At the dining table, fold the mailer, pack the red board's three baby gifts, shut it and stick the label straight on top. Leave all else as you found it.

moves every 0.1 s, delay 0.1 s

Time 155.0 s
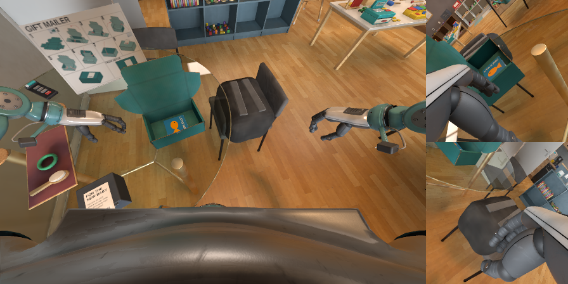C562 R592604319500600500443500582024t515527624i521566625m504566625e630565233 L399612321501600501411501455081t515500626i521406628m504401626e371565243 E500562

L441502485499484501500t500506499i500492498m500499500e499497474
L441502486499480500500t500502499m499500500
L440502488499479500500t500495500i500499500m500502500
L440503488499479501500t500488501i500506501m500505500
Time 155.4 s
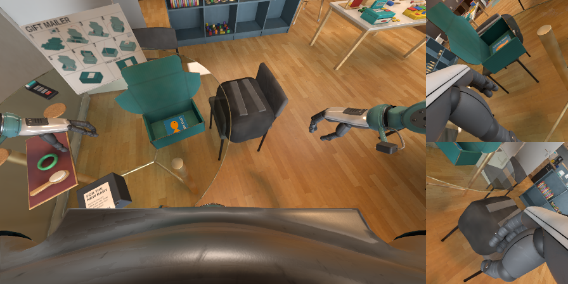C562 R592604319500600500443500582024t515527624i521566625m504566625e630565233 L374612316501600500425501433086t515502625i521399626m504402625e371565234 E500562

L440503488499479501500t500488501
L440503488499479501500t500508499i500498499m500497500
L440503488500479501500
L442503488500480501500
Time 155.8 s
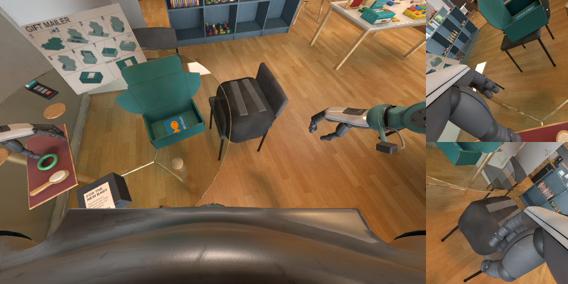C562 R592604319500600500443500582024t515527624i521566625m504566625e630565233 L349613311500600500448501414085t515502625i521402626m504402626e371565232 E500562

L452503490499483500500e496492507
L465503493499487500500e496492507
L481502497500493501500
hold
